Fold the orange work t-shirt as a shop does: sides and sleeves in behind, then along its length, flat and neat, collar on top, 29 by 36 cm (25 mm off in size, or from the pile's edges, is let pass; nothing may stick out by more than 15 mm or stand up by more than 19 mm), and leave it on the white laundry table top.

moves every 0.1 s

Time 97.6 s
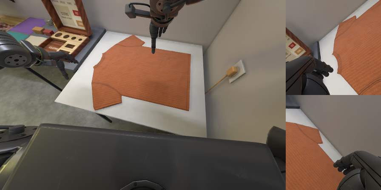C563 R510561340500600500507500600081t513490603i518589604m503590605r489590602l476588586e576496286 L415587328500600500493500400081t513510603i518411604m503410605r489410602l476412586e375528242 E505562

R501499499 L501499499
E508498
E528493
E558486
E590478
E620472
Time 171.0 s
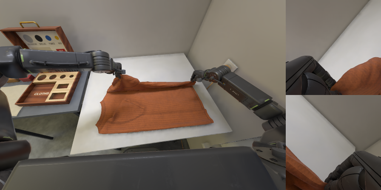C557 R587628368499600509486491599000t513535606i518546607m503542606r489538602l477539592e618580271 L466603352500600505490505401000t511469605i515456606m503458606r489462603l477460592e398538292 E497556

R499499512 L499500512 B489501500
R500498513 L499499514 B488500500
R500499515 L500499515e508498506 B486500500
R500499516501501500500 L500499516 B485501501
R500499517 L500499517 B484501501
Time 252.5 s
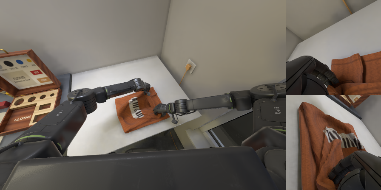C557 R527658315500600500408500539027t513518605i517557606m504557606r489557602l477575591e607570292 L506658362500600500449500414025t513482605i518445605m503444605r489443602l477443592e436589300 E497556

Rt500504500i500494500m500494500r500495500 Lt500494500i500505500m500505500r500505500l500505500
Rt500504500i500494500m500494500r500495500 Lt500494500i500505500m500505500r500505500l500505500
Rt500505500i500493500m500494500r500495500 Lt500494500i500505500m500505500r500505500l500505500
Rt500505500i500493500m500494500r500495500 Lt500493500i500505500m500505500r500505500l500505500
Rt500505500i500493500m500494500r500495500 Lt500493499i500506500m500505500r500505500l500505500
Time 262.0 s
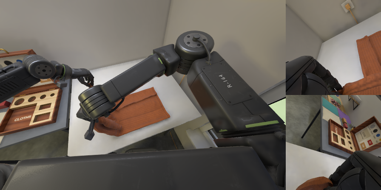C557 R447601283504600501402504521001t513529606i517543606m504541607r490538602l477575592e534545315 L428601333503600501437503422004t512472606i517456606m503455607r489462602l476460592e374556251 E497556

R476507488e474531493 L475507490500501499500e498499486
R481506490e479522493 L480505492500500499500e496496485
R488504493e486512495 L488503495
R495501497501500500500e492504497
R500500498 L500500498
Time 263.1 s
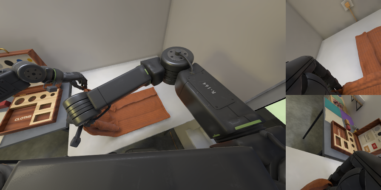C557 R440603280505600502402504520001t513529606i517543606m504541607r490538602l477575592e526553313 L421603330505600501437504423004t512472606i517456606m503455607r489462602l476460592e372554245 E497556

R509499505500502500500 L512499506500502500500 B498504508
R512500507500503500500 L516499509501503500500 B497506511
R515500509500503500500 L520499512501503500500 B496507514
R519499511500503500500 L525499513501504500500 B496508516
R521499513500504500500 L529499515500504500500 B495509518
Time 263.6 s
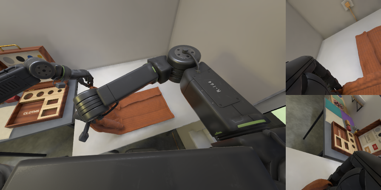C557 R445603285505600502403504524001t513529606i517543606m504541607r490538602l477575592e532553315 L428603335505600502433504426004t512472606i517456606m503455607r489462602l476460592e375556254 E497556

R524499515500505500500 L533499517500505500500 B495510519
R526499515500505500500 L535499518500505500500 B495511521
R527499515500505500500 L536499518501505500500 B494512522
R528500516500505500500 L538499518501505500500 B494512523
R529500515500506500500 L540498518501505500500 B494512524
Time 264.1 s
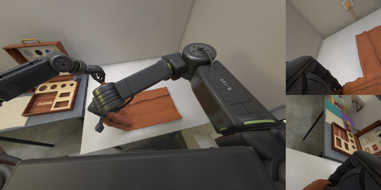C557 R456603292505600501405504531001t513529606i517543606m504541607r490538602l477575592e545552317 L443603344505600501428504431004t512472606i517456606m503455607r489462602l476460592e380559268 E497556

R531499515500506500500 L541498517500506500500 B494512524
R531499515500506500500 L541499517500506500500e522502534 B493512523
R530499514500505499500 L540499516501506500500e523500533 B494511522
R528500512500505499500 L539499514501505500500 B494511521
R527500511500505499500 L537499513501505500500 B495511520
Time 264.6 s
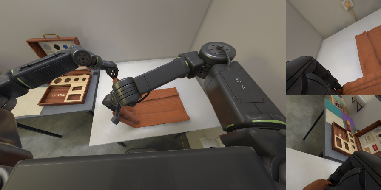C557 R468603298505600501408504539001t513529606i517543606m504541607r490538602l477575592e558551318 L460603351505600501422504437004t512472606i517456606m503455607r489462602l476460592e389559282 E497556

R525499510500505500500 L533499511500504500500 B495510519
R523499508500504500500 L530499510500504500500 B496508517
R520499507500503500500 L527499508500503500500 B496507514
R518500506500503500500 L524499506501503500500 B497506511
R514500504 L518499504 B497505509
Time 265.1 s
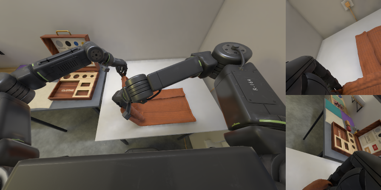C557 R477603302505600501410504544001t513529606i517543606m504541607r490538602l477575592e567551317 L471603356505600500419504441004t512472606i517456606m503455607r489462602l476460592e397560291 E497556

R510500502500502500500 L512499503 B498503507
R506499501 L508499501500501500500
hold
L503499500
hold
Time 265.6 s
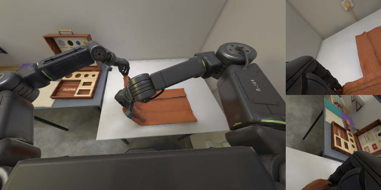C557 R479603303505600500411504545001t513529606i517543606m504541607r490538602l477575592e569551316 L473603356505600500418504442004t512472606i517456606m503455607r489462602l476460592e398561292 E497556

hold
hold
R494504498 L494504498
R488509498 L489509498
R481514497500499499500 L482514498500500499500
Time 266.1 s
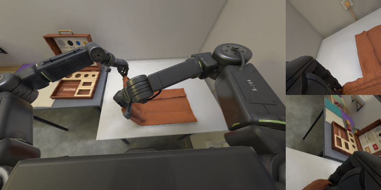C557 R476605303505600501411504545001t513529606i517543606m504541607r490538602l477575592e567552316 L471604356505600500418504442004t512472606i517456606m503455607r489462602l476460592e397561291 E497556

R477517496 L478517498
R474520496500499499500 L475521497500500498500
R472522496500499499500 L473523497
R471525496500499499500 L472526497501500499500
R469527496501499499500 L471528497501500499500
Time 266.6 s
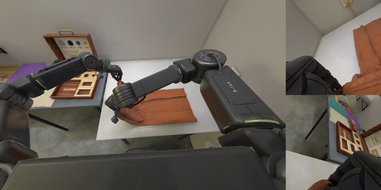C557 R465614302508600500410507544001t513529606i517543606m504541607r490538602l477575592e554558317 L460614355507600501418506442004t512472606i517456606m503455607r489462602l476460592e393566285 E497556

R469530496500499499500 L470530497
R469532496500499499500 L470532497500500498500
R470533496500499499500e467526492 L470533497
R470534496501498499500e471537488 L471534497500500498500
R471535496501498499500e474545484 L472534498
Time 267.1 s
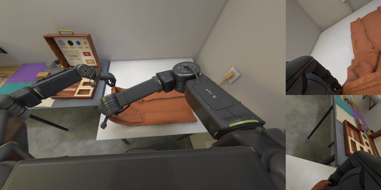C557 R451628301510599501410509542000t513529606i517543606m504541607r490538602l477575592e540568315 L447629354510599501419509443004t512472606i517456606m503455607r489462602l476460592e389572279 E497556

R473536496500498499500e477549480 L474535497501500499500
R474536496500498499500e479550476 L476535498501500499500
R476535496500498498500e480548473 L477535498501500498500
R478535496e481544471 L478533498
R480534497501499499500e481535473 L480532498
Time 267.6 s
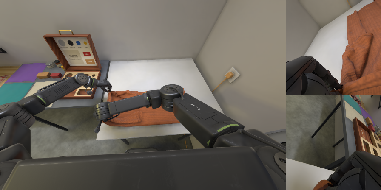C557 R440644299513599501409512540000t513529606i517543606m504541607r490538602l477575592e531588305 L437644354513599501419511443004t512472606i517456606m503455607r489462602l476460592e389579275 E497556

R483532497501498499500e483529474 L483530498500500499500
R485530497e483524476 L485528498500500499500
R488526497500499499500e485517480 L487525498
R490522498500499499500e486510485 L490520498501500499500
R494514499 L494512499
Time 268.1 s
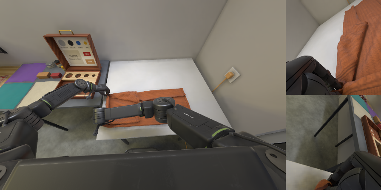C557 R434656299515599501408514538000t513529606i517543606m504541607r490538602l477575592e524597295 L430656353515599501419513443004t512472606i517456606m503455607r489462602l476460592e392585275 E497556

L498506499
L500501499
hold
hold
R501500498500500501500 L501499500
R502501498t500513495i501495498m499500498r499505501l500499500 L502500500499500501500t502486495i500505498m500502498r499494501l498495501
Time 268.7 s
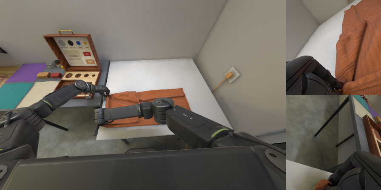C557 R434657299515599501408513537000t513529606i517543606m504541607r490538602l477575592e523598295 L430657353515599502419513443004t512472606i517456606m503455607r489462602l476460592e393586274 E497556

R503501498500500502500t499497499i502513502m498514500r497519503l500497500 L502501500t501502499i501489501m500489500r499485502l498482502
R503502498t499484499i501522500m499525499r498527501 L503501500500500502500t501515499i500479500m500481499r499474500l499476501
R503502498500500502500t499481499i500523500m500521500l500497500 L503502500500500502500t500518499i499480500r499475500l502477499
R503502499500500502500i499517498m500514498r502513498 L503502500500500502500t500517499i499484498m500486498r501485499
R504502499500500503500t500493499m500506499r502506499l501498500 L502502500500500502500t500508499i500493499m500493499r502493499l502493498
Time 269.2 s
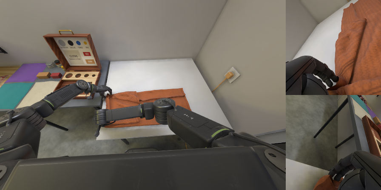C557 R434658298512599501408511537040t512513605i518565606m503565606r488565603l476571592e525599295 L431658354513599501419511443040t513487605i517435606m503436606r488434603l476434593e394586275 E497556

R504502499i500503499r502503499 L502501500500500502500t500502500l501497499
R503502499500500502500 L503501500500500502500m500499500
R502501499
R502501499 L502500499500500501500
hold
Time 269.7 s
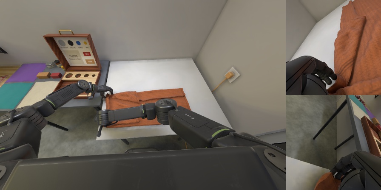C557 R435659298510599501408509537044t512511604i518568605m503568605r490568602l477570592e527600295 L431659354510599501418509443045t513489605i518432605m503432605r490432602l477431592e394586276 E497556

hold
hold
R502489499500501502500 L501496499500500501500
R503480499500502503500 L502492499
R506471499500503503500 L502488499500499502500
R508469498500504503500 L503485498500498502500
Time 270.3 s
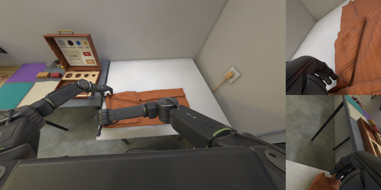C557 R436654298508600501408507539044t512511604i518568605m503568605r490568602l477570592e529599296 L431657354509600501418508443045t513489605i518432605m503432605r490432602l477431592e393585276 E497556

R511472498500505503500e513499506 L502483499500498502500
R515478499500507503500 L503483499500498502500e494487501
R522483500500508503500 L504483499499498502500
R530486501500509502500 L505483500500498502500
R541488502500510502500e535492514 L506484500500496502500
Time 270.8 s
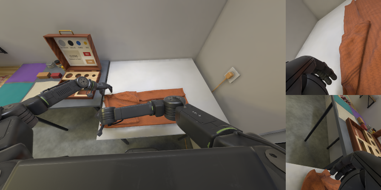C557 R443644298503600500412503548044t512511604i518568605m503568605r490568602l477570592e537599299 L432650354506600500420505440045t513489605i518432605m503432605r490432602l477431592e390580276 E497556

R549490502500511502500e541482521 L506486500500495502500
R556492503500511502500e546475523 L507486501499493502500
R560494504499512501500e550475519 L509488502499492501500
R562495504499512501500e550473515 L511487503500491501500
R561497504499512501500e551479507 L513488503500491501500
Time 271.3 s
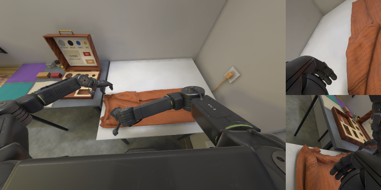C557 R465641300500600500422500562044t512511604i518568605m503568605r490568602l477570592e557591307 L435645355504600500427503432045t513489605i518432605m503432605r490432602l477431592e389576276 E497556

R558498503500510501500 L515488504500491501500
R555500503500508500500 L517489505500491501500
R553500504500507499500 L518490506500491501500
R551501504499507499500 L519491507500491501500
R549500504499507499500 L520492507500492501500
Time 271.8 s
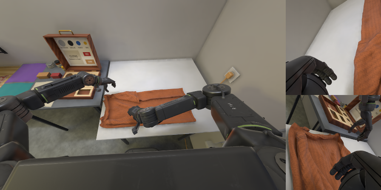C557 R489640303499600500431499572044t512511604i518568605m503568605r490568602l477570592e578586305 L441640358502600500436502423045t513489605i518432605m503432605r490432602l477431592e390574279 E497556

R547500503499506500500 L520493507500492501500
R544499504500506500500e546506468 L520494507500492501500
R541499504500505500500e546528448 L519495507500492501500
R538500503500505499500e540543432 L519496507500493501500e511499514
R536501503500505499500e531544427 L518496506500494501500
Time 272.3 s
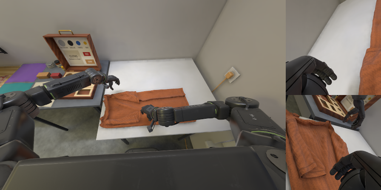C557 R506640305498600499437500578044t512511604i518568605m503568605r490568602l477570592e598591289 L449638361501600500446500416045t513489605i518432605m503432605r490432602l477431592e394574284 E497556

R533502502500504499500e521536433 L516498505500495501500
R529502502501504499500e516520451 L513499505500496501500
R519502501 L509499503
hold
hold
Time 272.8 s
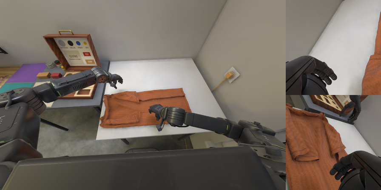C557 R517641306499600500441500580044t512511604i518568605m503568605r490568602l477570592e605600270 L454638364500600500450499413045t513489605i518432605m503432605r490432602l477431592e397574288 E497556

hold
hold
hold
R496500503t500503500i500497500m500497500r500497500l500498500 L499499500
R492501507500499499500i500499500m500499500r500495500l500495500 L497498501
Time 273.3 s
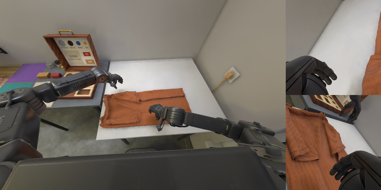C557 R516641307499600500441500580042t512512604i518567605m503566605r490566602l477569592e605600271 L454638364500600500450500413045t513489605i518432605m503432605r490432602l477431592e397574288 E497556

R487502511499498499500t501508500i500496500m500498500 L496497502
R484503513499497499500t500503500i500496500m500497500 L495496503
R481503514499497499500t500504500i500497500m500498500 L494495504
R479504512499497499500t500499500m500498500 L493495504
R476504509t500503500i500498500 L493494505500499500500
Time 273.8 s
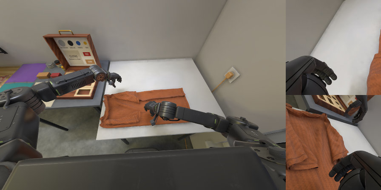C557 R509643312501600498437503578034t513517604i518563605m503564605r490563602l477565592e598603276 L452636366500600500450500413045t513489605i518432605m503432605r490432602l477431592e397573287 E497556

R474505505500500500500t500508499i500495500m500498500 L493494505
R471506502t500499500i500500501m500499500e473511513 L493494505
R468507500501502501500i500501500e473505519 L492494505
R467508499502502501500t500495501e475487537 L492494505
R467510498502502501500e475469552 L492494506
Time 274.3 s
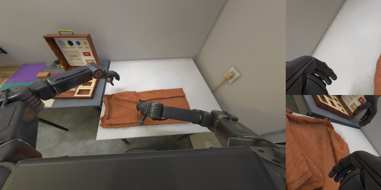C557 R495646313501600499439501579033t513516604i518562605m503562605r490563602l477565592e586606284 L448634368500600500451500413045t513489605i518432605m503432605r490432602l477431592e397572288 E497556

R471511498501502501500i500501500e473458557 L492494506
R476513498501502501500e470456552 L493494505
R481515497e469462541 L493494505
R484517497e468467533 L494494504501500500500
R486518497e467470527 L495494504
